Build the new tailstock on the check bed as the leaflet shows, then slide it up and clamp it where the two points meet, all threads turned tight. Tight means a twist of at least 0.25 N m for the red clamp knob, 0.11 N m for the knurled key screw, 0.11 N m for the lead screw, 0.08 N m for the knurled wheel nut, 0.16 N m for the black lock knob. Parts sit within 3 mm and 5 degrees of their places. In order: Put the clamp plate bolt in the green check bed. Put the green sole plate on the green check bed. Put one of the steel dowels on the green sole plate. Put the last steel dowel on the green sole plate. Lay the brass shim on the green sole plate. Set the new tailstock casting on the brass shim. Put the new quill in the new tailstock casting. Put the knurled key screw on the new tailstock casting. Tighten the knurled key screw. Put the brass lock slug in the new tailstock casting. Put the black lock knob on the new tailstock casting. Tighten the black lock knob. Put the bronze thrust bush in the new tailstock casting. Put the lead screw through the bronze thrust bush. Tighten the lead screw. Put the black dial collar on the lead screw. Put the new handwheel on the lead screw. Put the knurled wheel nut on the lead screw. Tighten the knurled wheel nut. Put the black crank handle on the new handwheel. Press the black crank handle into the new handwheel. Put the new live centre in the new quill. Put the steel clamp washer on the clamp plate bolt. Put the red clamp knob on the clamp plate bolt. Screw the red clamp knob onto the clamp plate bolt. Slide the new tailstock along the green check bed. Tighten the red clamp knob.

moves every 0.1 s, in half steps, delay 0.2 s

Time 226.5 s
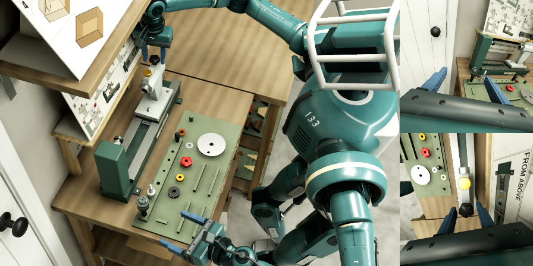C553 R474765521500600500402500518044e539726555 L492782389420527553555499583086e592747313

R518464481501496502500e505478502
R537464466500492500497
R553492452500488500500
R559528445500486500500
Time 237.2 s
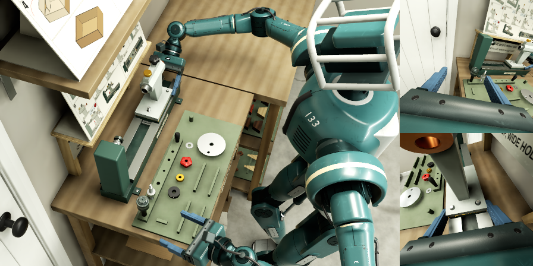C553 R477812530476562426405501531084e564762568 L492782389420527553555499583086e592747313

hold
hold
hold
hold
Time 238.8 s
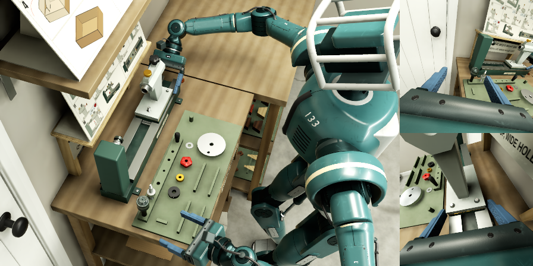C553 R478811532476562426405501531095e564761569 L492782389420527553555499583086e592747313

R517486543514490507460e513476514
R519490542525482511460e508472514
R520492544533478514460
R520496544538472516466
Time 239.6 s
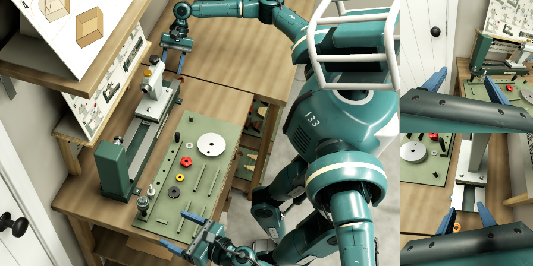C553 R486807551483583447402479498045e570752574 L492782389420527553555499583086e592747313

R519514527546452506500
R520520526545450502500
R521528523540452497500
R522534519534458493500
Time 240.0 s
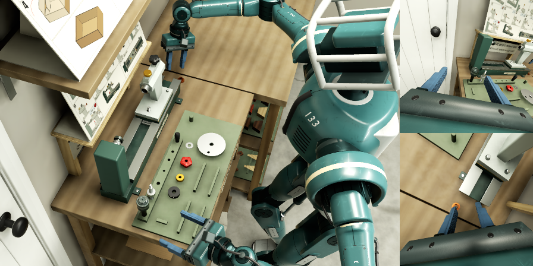C553 R490810558493597476412482455042e569750574 L492782389420527553555499583086e592747313

R519536513526466495500
R515528509518478496500
R508514503508490499500
R502504499
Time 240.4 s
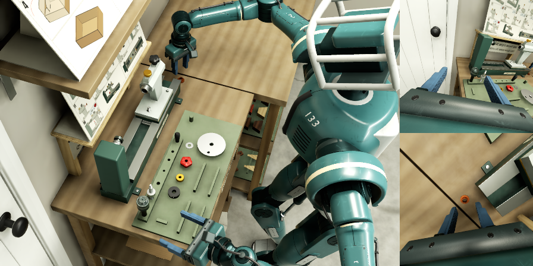C553 R494817561500600498430499429042e568750574 L492782389420527553555499583086e592747313

hold
hold
R500502500489516505483
R500504500476532511500
R500506500466546513500
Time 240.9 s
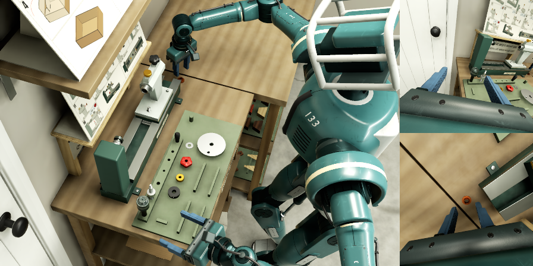C553 R495818562500600500431500427042e568751574 L492782389420527553555499583086e592747313

R499508498458554514500e538488516
R499508498453556512500
R499506498450556507500
R500504500447554504500
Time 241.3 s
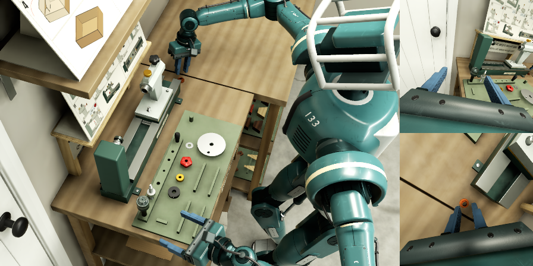C553 R495820561487597478413479456025e575749577 L492782389420527553555499583086e592747313

R498504501445550500500
R498504501444548497500
R500504500440544494500
R501502502437540491500
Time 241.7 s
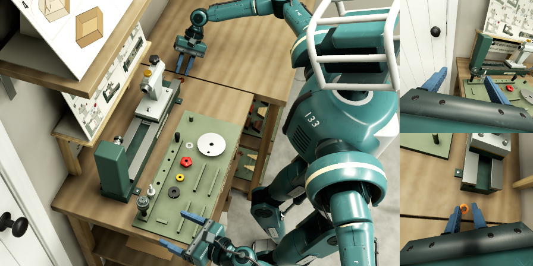C553 R495821561470582451405469506025e582750578 L492782389420527553555499583086e592747313

R499500503438536488500
R498500501449528488500e498542486
R500498500464518492500
R502500499480510496500e503524492
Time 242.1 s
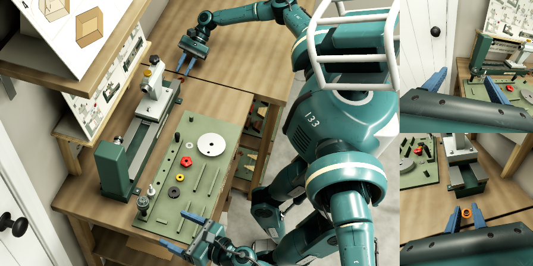C553 R495821562456557431412488547025e582756577 L492782389420527553555499583086e592747313

R500500500
hold
hold
R499506498
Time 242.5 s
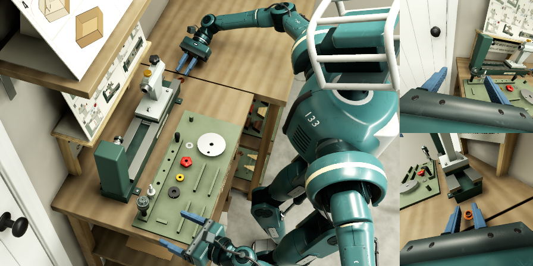C553 R495821562451546426417501556025e583761575 L492782389420527553555499583086e592747313

R498510496501498502500
R495516494
R495518494500498500500e492524488
R498518495e494526487
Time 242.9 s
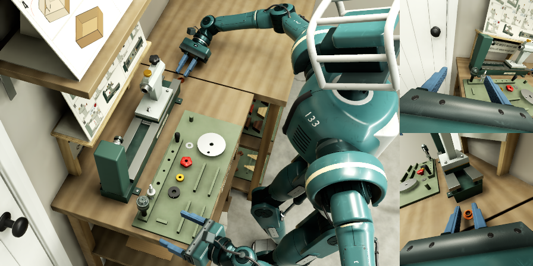C553 R495823561451546426417500555025e582762574 L492782389420527553555499583086e592747313

R499516498
R500512500
R500508500
R500504500
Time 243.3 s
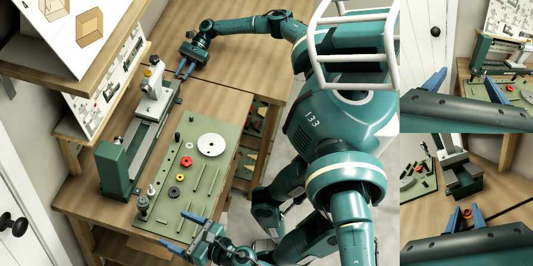C553 R494827561452546425416500555025e581767572 L492782389420527553555499583086e592747313

hold
R500500500500500500487
hold
hold
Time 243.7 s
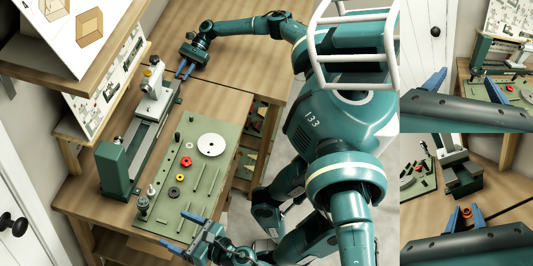C553 R494827560452546425416500554025e580767572 L492782389420527553555499583086e592747313

hold
hold
R500500500500500500494
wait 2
R500490500
R500480500503500501500
R502476499518498505500
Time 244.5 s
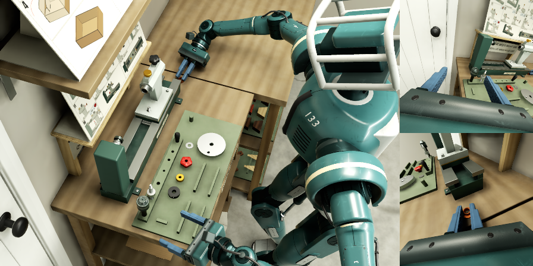C553 R494827560452546425416500554016e580767572 L492782389420527553555499583086e592747313

R502478499534494511500
R503484501551490517500
R503492503564490520500
R507496501567488518500
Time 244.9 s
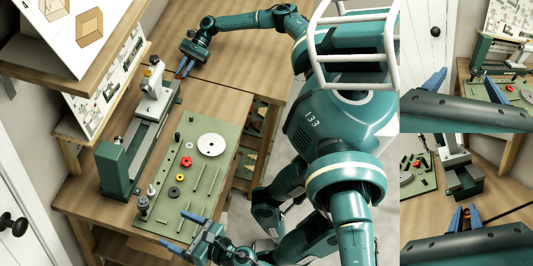C553 R494823560451554431415490552016e585761575 L492782389420527553555499583086e592747313

R507498501566484516500
R505498502563484513500
R507500501557484510500
R509500500553484507500
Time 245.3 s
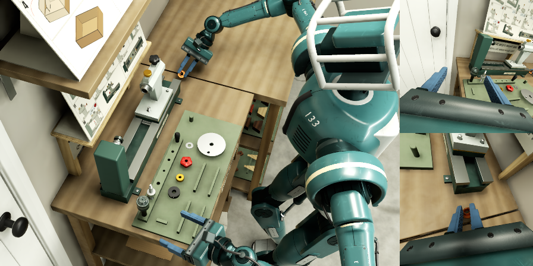C553 R495822561448575459415456529016e592747580 L492782389420526553555499583086e592747313

R506500499554484504500
R509500500555484501500
R511504500559482500500
R514504498567480498500
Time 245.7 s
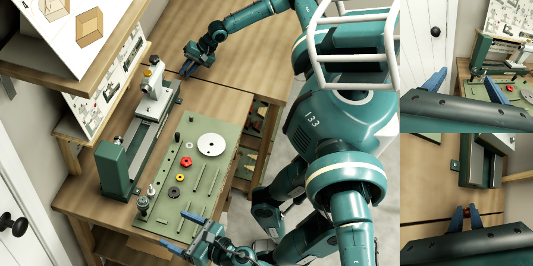C553 R497822561447584486416446496016e593742581 L492782389420527553555499583086e592747313

R518504496570480495500
R523506492571480492500
R529510487570482490500
R533512481569484487500
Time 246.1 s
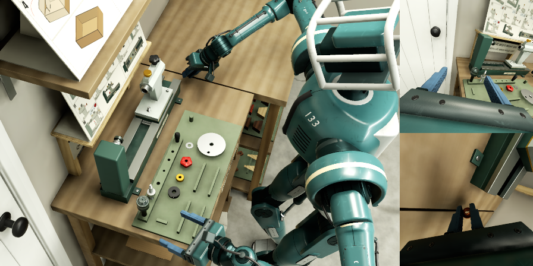C553 R500822560448583520419459459016e591747580 L492782389420527553555499583086e592747313

R530512480556486488500
R525512482542490490500
R516510491524494494500
hold
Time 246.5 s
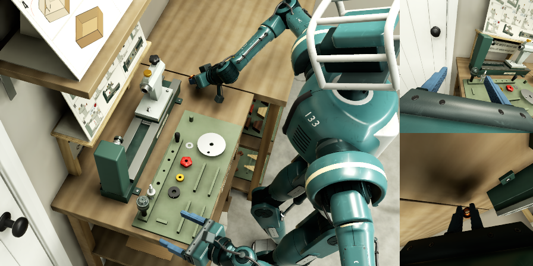C553 R507825556450570551424491436016e587760576 L492782389420527553555499583086e592747313

hold
R500500500
hold
R500504500
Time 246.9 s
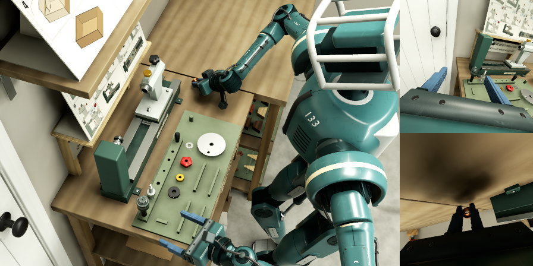C553 R509826555450566556425500434016e586763575 L492782389420527553555499583086e592747313

R501510502
R503514501e495500498
R503512501500500500525
R500506500
hold
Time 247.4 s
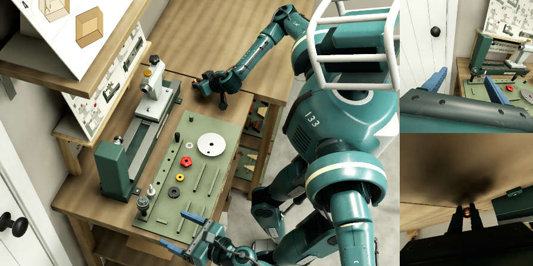C553 R510828555450566557425500434016e585764574 L492782389420527553555499583086e592747313

hold
hold
hold
hold
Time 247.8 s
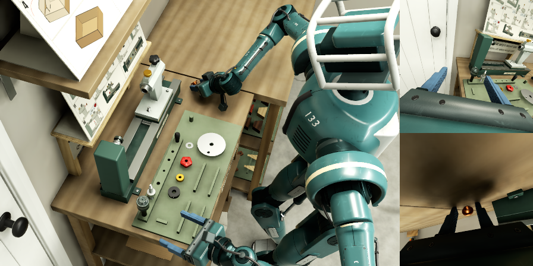C553 R510828555450566557425500434041e585764574 L492782389420527553555499583086e592747313

hold
R500488500
R500476500501498497500
R500472500501490487500
R500476500501478473500
R499484498504464459500
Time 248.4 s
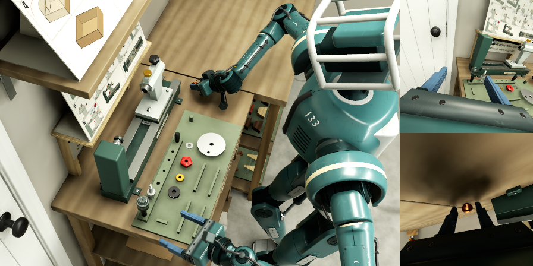C553 R510826555450566556426501433041e585762575 L492782389420527553555499583086e592747313

R501494497503454448500
R501498497500446445500
R501496497499442448500
R501496497496440451500
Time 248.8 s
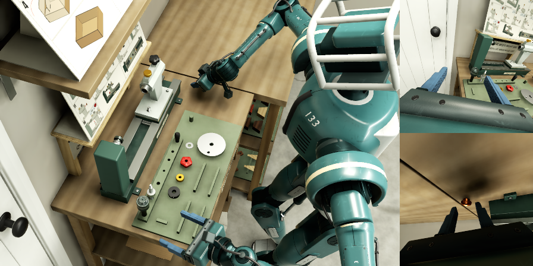C553 R510822554459579546448521417041e585755577 L492782389420527553555499583086e592747313

R501498497492440453500
R501498497489438457500
R501498497486436460500
R502498499484434465500
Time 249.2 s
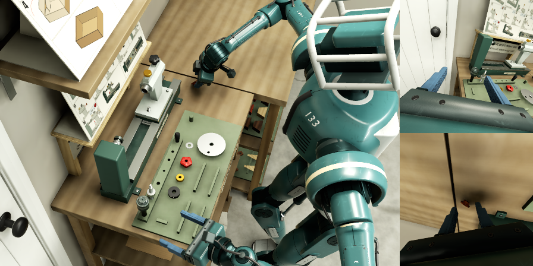C553 R510822554475593527500528404041e584750579 L492782389420527553555499583086e592747313

R502496499482434469500
R502496499482446475500
R500498500486462484500
R500500500494480492500
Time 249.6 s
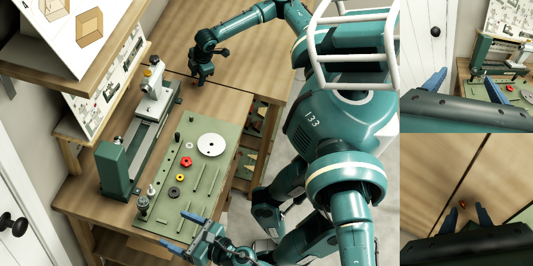C553 R510821554494600507551510415041e582750578 L492782389420527553555499583086e592747313

hold
hold
R500500500500500500500
hold
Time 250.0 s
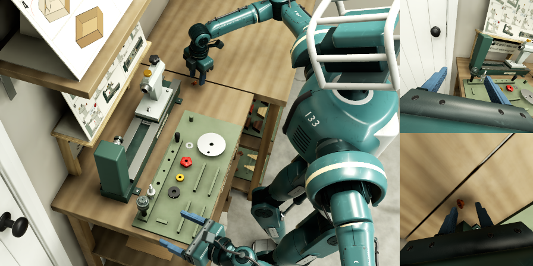C553 R510821554501600500566500425041e580751577 L492782389420527553555499583086e592747313

hold
R502508499
R504516498
R504522498
R505522498
R506516495
R506508493
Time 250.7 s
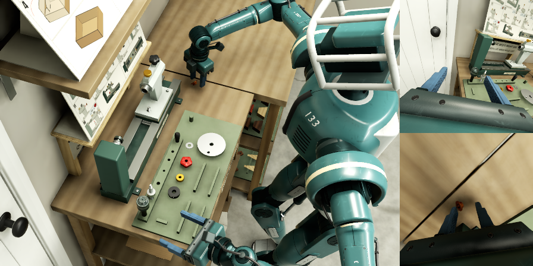C553 R511824553501600500566500425041e580752577 L492782389420527553555499583086e592747313

R507504490
R507502490
R506500493
R505498496
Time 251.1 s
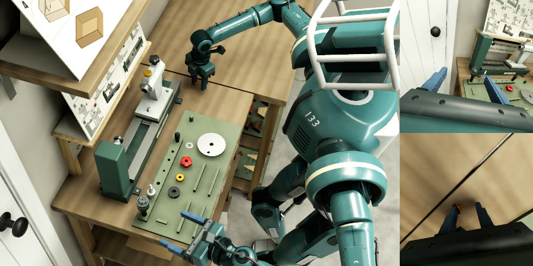C553 R512826552501600500566500425041e580752577 L492782389420527553555499583086e592747313

R501494502
R496492506
R488490512
R483490516
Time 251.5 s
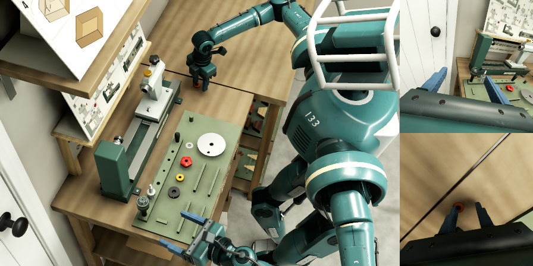C553 R513825551501600500566500425041e581752577 L492782389420527553555499583086e592747313

R485494515
R490498513
R494498507
hold
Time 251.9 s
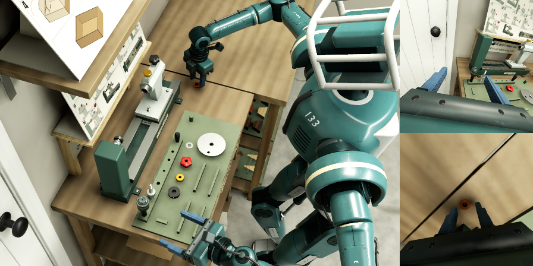C553 R510824554501600500566500425041e579752577 L492782389420527553555499583086e592747313

hold
hold
R504512498
R505522496498502501500
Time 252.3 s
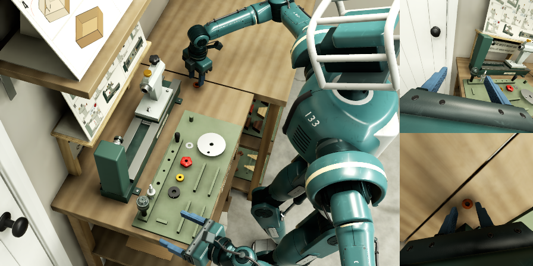C553 R509823555501600500566500425041e579752577 L492782389420527553555499583086e592747313

R503524497
R500518500500500500500
R500510500
R500504500
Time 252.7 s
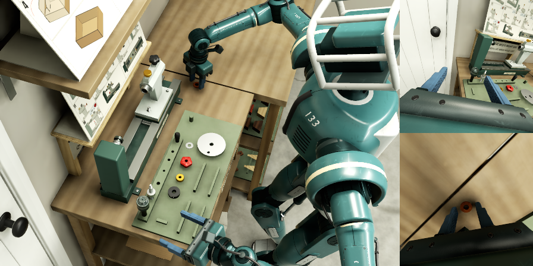C553 R510828554501600500566499424041e579753577 L492782389420527553555499583086e592747313

hold
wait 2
R500498500500500500481
hold
hold
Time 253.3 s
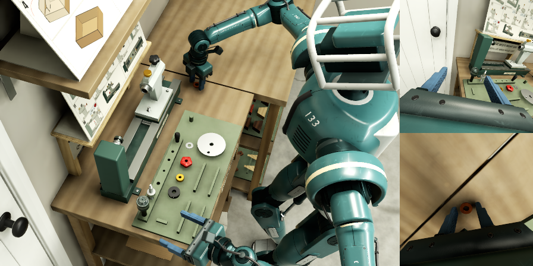C553 R510828554501600500566499425041e579754576 L492782389420527553555499583086e592747313

hold
hold
hold
R500500500500500500495
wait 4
R500488500
R500474500497502499500
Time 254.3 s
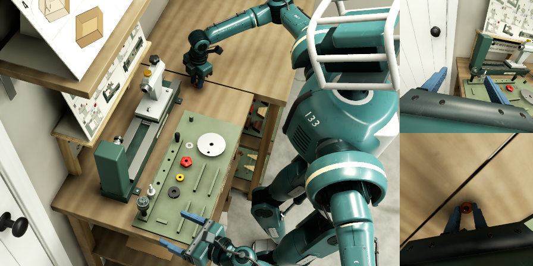C553 R510828554501600500566499425026e579754576 L492782389420527553555499583086e592747313

R499466498490506502500
R495462494480512505500
R490462487466522507500
R484462483455530507500
